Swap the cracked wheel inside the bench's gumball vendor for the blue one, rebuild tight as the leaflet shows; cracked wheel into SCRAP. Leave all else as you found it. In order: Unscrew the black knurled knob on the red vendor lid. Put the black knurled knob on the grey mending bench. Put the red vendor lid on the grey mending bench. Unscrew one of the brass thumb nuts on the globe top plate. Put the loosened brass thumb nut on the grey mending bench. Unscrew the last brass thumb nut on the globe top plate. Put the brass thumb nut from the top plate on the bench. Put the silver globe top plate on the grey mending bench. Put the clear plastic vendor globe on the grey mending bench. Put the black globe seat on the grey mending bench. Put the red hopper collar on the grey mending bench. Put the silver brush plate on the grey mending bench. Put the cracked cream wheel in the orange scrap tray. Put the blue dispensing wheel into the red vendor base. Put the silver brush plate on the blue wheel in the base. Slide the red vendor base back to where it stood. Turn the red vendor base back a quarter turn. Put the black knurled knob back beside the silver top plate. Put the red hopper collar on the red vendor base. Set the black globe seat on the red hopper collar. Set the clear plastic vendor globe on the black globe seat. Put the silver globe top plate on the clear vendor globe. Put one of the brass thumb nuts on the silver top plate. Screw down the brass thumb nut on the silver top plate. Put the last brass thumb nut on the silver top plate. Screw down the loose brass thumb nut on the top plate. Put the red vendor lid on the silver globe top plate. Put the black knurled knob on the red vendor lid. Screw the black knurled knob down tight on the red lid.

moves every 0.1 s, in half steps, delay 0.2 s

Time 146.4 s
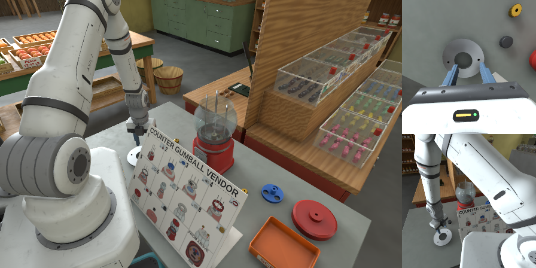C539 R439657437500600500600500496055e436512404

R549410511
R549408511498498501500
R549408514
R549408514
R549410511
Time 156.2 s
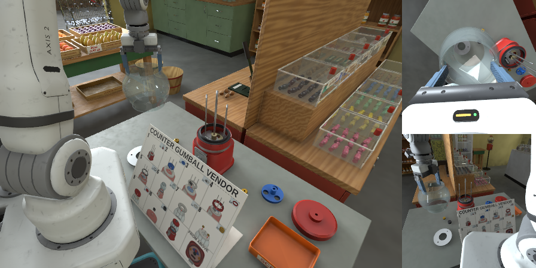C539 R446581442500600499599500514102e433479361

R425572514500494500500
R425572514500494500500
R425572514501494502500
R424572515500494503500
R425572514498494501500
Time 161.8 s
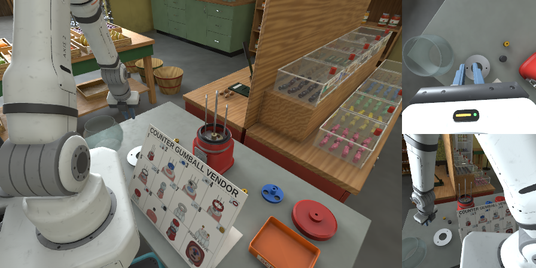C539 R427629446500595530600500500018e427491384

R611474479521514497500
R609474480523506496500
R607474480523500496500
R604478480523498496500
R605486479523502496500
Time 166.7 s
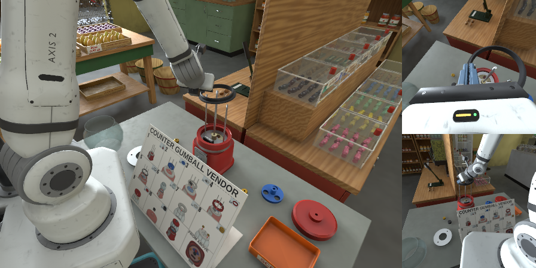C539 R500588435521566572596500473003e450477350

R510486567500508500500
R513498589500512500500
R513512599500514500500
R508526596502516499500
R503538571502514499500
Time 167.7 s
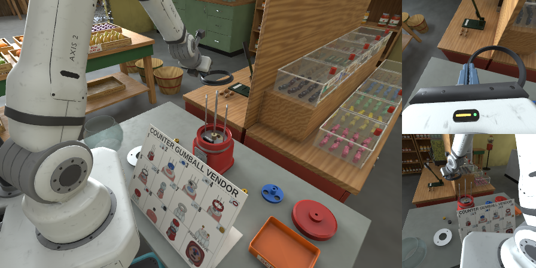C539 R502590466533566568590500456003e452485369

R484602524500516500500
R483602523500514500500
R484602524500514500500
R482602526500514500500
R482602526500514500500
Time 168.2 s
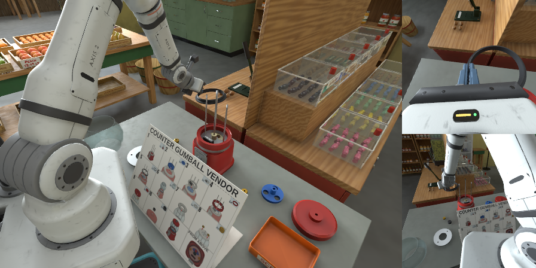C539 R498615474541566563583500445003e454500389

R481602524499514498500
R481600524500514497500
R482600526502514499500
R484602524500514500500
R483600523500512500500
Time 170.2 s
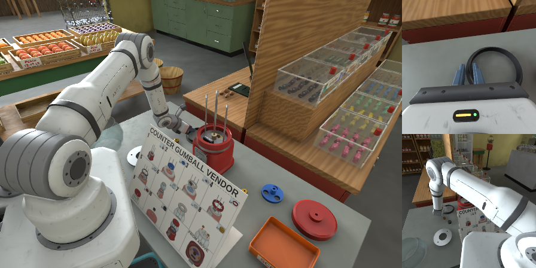C539 R489676487556565551567500426019e448553420

hold
R500500500
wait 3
R500486500
R499472498500500500507
R499454490500496500500
R499442477498492501500
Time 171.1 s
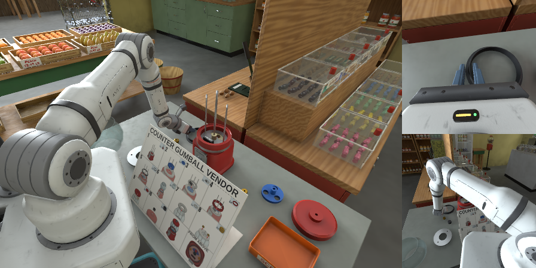C539 R489675487556566551567500426019e448552420

R498432457498488501500
R496430440500482500500
R497428432500478500500
R494426429498478501500
R494426429498478501500
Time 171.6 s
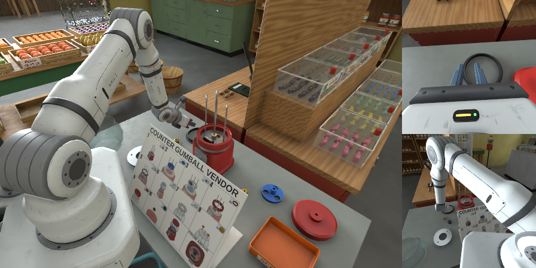C539 R489659478551566556574500433026e451534414

R496426427498478501500
R499428425498478501500
R503432424500476503500
R513442420500476503500
R527452417498476501500
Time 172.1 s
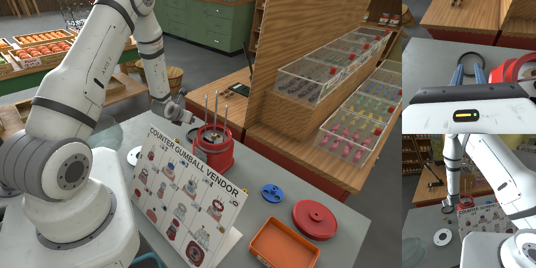C539 R487639458538567564586500450026e457511398

R537468424498476501500
R539482432498480501500
R532494452498486501500
R521498472500492500500
R511500488
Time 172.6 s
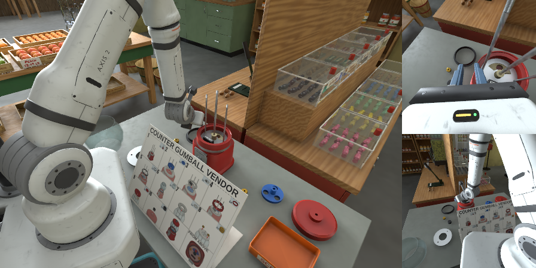C539 R495628437522568570595500469026e468498379

hold
hold
hold
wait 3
R501510504
R502524509
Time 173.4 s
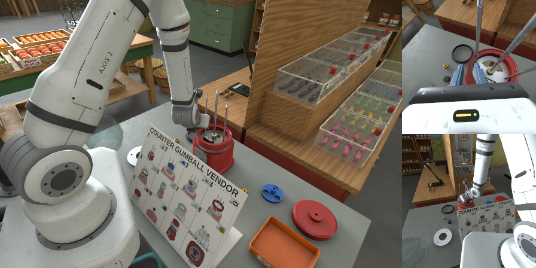C539 R498628433520568570596500472026e472498376

R503536510
R504540507
R501536502
R500528500
R500516500
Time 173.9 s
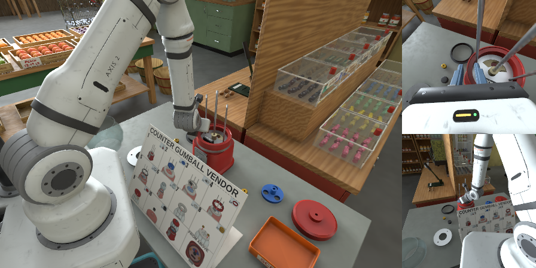C539 R498635435520568570596500472026e475504381

hold
hold
R499498498500500500474
hold
R500500500
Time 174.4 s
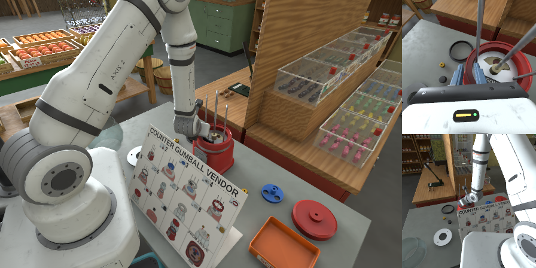C539 R498639435520568570596500472026e477508383

hold
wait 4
R501488502
R501470502
R500442500
R499418498500498497500
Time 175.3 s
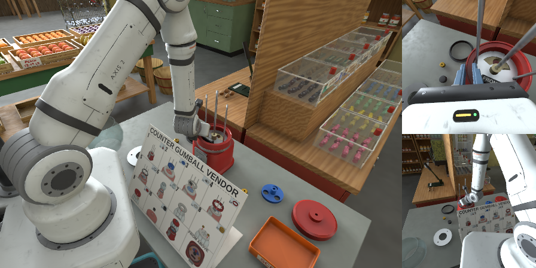C539 R498638435520568570596501472015e477507383

R499406498
R500404500
R500402503
R498402501
R500402500
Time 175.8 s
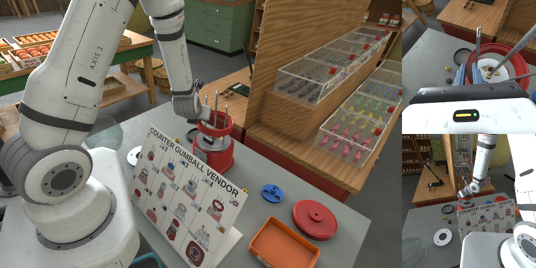C539 R498618435519568570596500473015e466491370

R500402500
R501402502500498500500
R500404503
R498416504
R495430512
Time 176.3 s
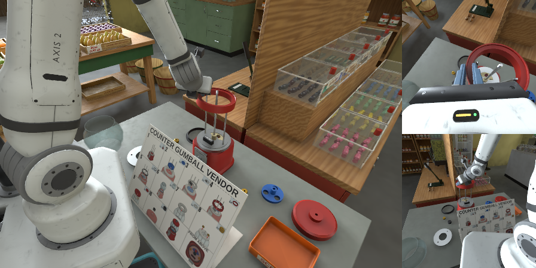C539 R498592435519569570596501473015e451478352

R489456533
R480478557499496498500
R471494580500494500500
R464500594502494499500
R458510596500494497500
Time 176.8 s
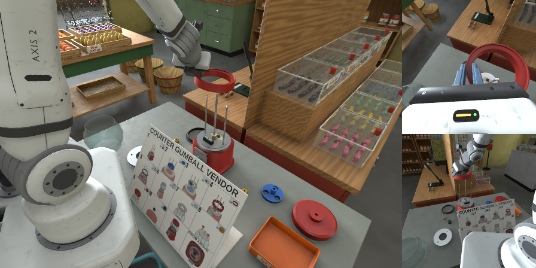C539 R496577442519569570597500474015e444475346

R456524593500494497500
R452544580502494499500
R451560566502494499500
R451574550500496497500
R452586536500496497500
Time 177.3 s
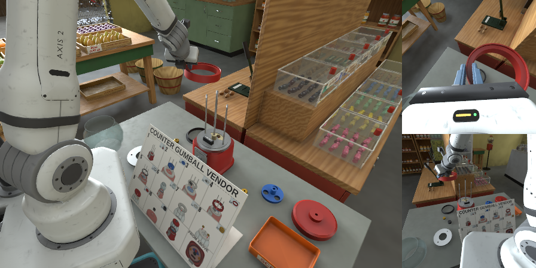C539 R484583467515568571598500479015e446481363

R452590530500494497500
R454590526500494497500
R452590527500496497500
R452590527500496497500
R452590527499496498500
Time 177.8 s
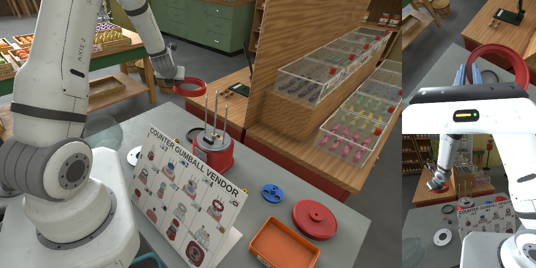C539 R471606478511568572599500485015e447492383

R452592527500494500500
R452590527502494499500
R452590527500496497500
R451590529500496497500
R451590529502494499500
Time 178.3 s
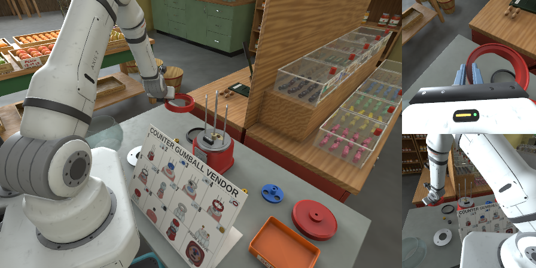C539 R458631487507568573599501490015e444510401

R452590527500494500500
R454588526499496498500
R458582522500496497500
R466576519
R482560510502498499500
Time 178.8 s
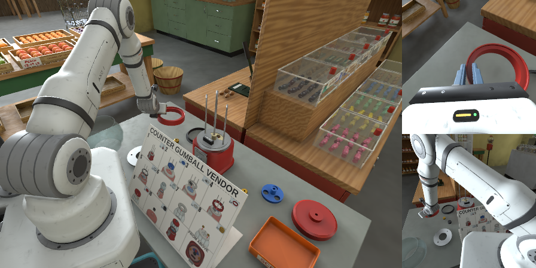C539 R445656495504568573600501494015e438531415

R494544502
R500530497
R500522497499500498500
R500514497
hold
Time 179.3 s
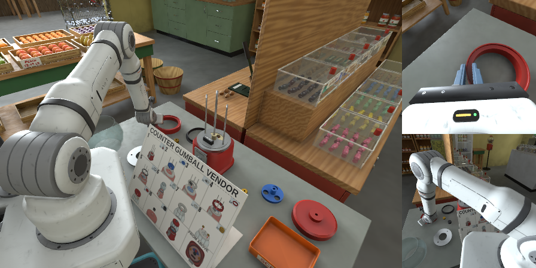C539 R440672498503567574600500496015e435546421

hold
R502510499498500501512
hold
hold
hold
R500498497
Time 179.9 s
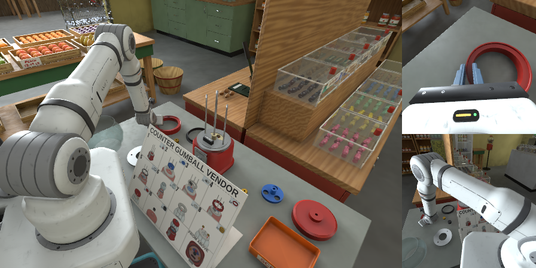C539 R440673498503568574600500496021e435548421

hold
hold
hold
R500486500
R502472499500502500534
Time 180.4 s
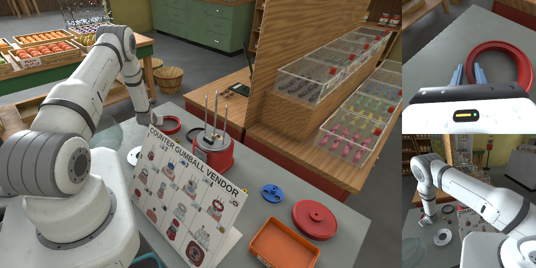C539 R440674498503568573600500496026e435548421

R506454495500504500500
R514442488500508500500
R535438470497516500500
R553442455497524500500
R565440444498530501500
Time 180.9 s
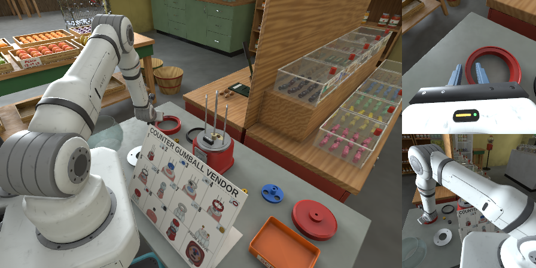C539 R441665497505568573600500493037e435539419

R570438440499534498500
R570436438499536498500
R569436436497534500500
R571438435497536500500
R571440432497536500500
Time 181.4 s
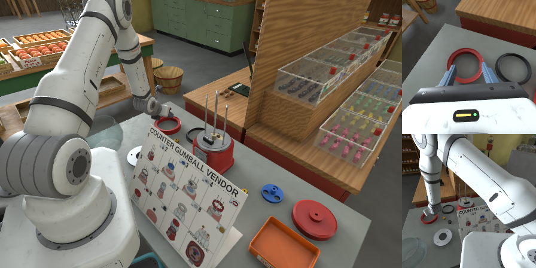C539 R458648482524569568594500466060e439521410

R566446426497538500500
R562452421498538501500
R558462417497536503500
R561470414496530501500
R566480415497520500500
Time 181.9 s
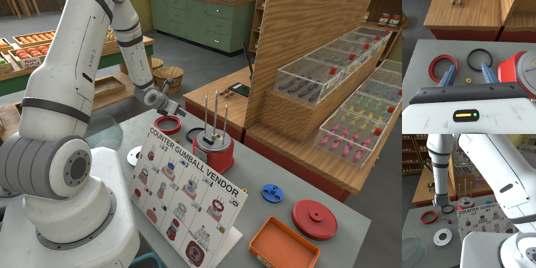C539 R476633463544571555578501437060e443505398

R572490415498510501500
R575498418
R573500422498498501500
R568502429498496501500
R562502437498496501500
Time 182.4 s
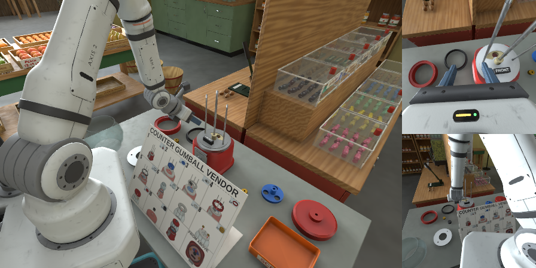C539 R494629440551572547567500426060e453498387

R546502453
R528500471500498500500
R511500485
hold
hold
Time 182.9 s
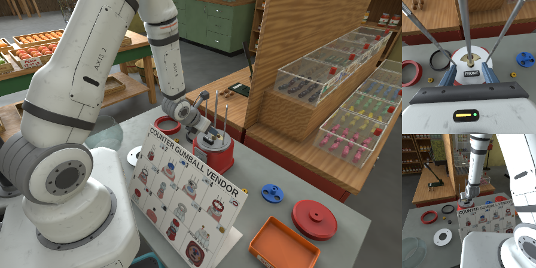C539 R508629425548573548570500429060e466496378

hold
hold
hold
hold
R500508500
R500518500
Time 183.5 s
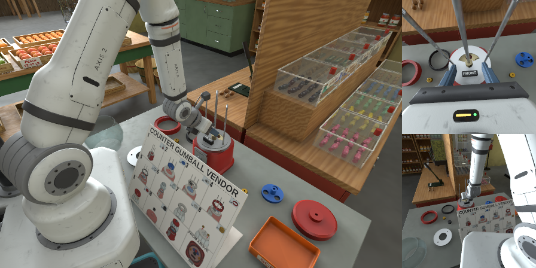C539 R508629424548573548570500429060e466496378

R500528500
R500534500
R500536500
R500532500
R500526500
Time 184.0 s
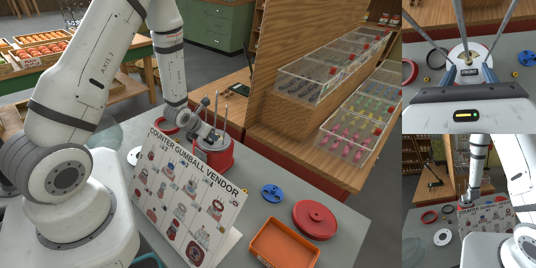C539 R508636424548573548570500429060e469501382

R499520498
hold
R500502500
hold
R500500500500500500460
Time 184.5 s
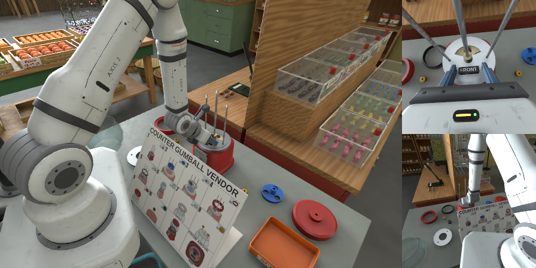C539 R508641424549573548570500428060e472506386

R500500500500500500460
R500500500500500500460
R500500500500500500460
R499500498500500500460
R499500498500500500490
R500500500500500500490
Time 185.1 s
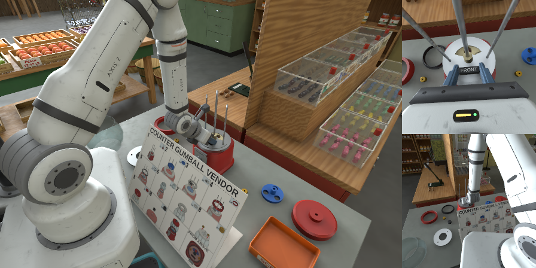C539 R508641424549573548570500428047e472506386

R500500500500500500490
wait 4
R500488500
R500472500
R500444500
R500422500
R498410501
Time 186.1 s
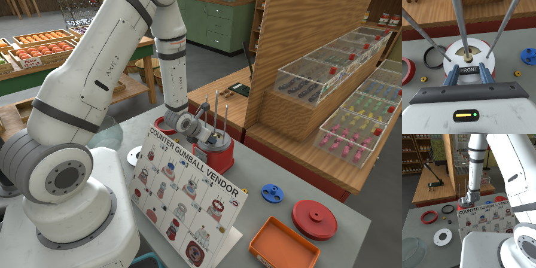C539 R508638424548573548570500429047e471504384

R498408501
R501406502
R501406502
R500406500
R500406500
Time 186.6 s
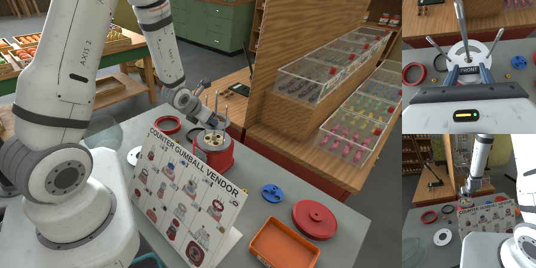C539 R508615425548573548570500429047e459487368

R501408502500500497500
R503412500503500495500
R502418499508500494500
R507428496509500492500
R526452491506498492500
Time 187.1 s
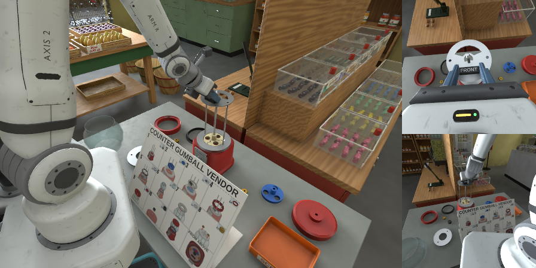C539 R508590425550572549570500429047e445476349

R545474488505496496500
R554490486503496500500
R552498484500496500500
R547500484500496500500
R548500483500494500500
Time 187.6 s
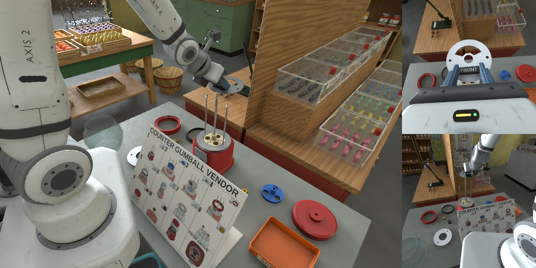C539 R516579422551567553572500430047e443474342

R554508480498494501500
R558514479498494501500
R558518479498494501500
R558536479498492501500
R558562479498490501500
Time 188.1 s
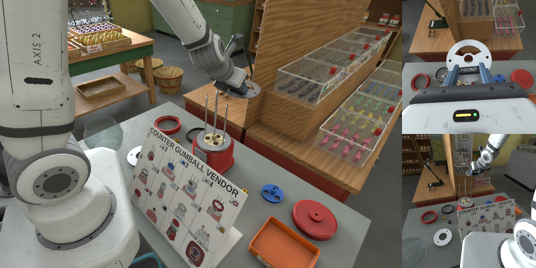C539 R531581417549568555575500434047e451476343

R548586483498490501500
R532598488498490501500
R519600492498492501500
R515602493500492500500
R516604491499492498500
